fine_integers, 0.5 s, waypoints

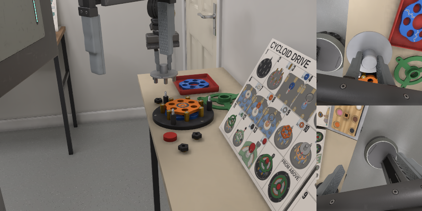R 394 -203 378, 0 0 -100, -66 -76 0, 110. L 344 583 120, 1 0 -100, 97 23 0, 29. Base. Camera 491 -701 511, -12 91 -38, 99 11 -5
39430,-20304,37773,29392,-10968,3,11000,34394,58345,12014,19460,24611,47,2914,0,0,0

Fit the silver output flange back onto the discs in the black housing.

39466,-20323,37757,29399,-10969,-2,11000,41059,44112,14176,19467,24602,-12,0,-3,1,-3
